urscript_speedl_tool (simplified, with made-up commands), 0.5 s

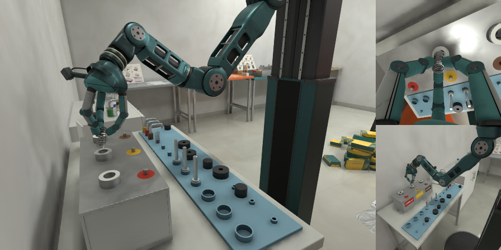R -217 167 503, -19 97 -15, 44 22 87, 16, tips 0 -17 152, 14 8 152, -14 8 152. Base. Camera 376, -1 31 95, 100 4 0

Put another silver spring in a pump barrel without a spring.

speedl(in_tool([-0.001, 0.008, 0.023, -0.01, 0.04, 0.01]), a=5)
rq_move(252)
set_thumb([0.000, 0.000, 0.000])
set_index([0.000, 0.000, 0.000])
set_middle([0.000, 0.000, 0.000])
set_base([0.000, 0.000, 0.000])
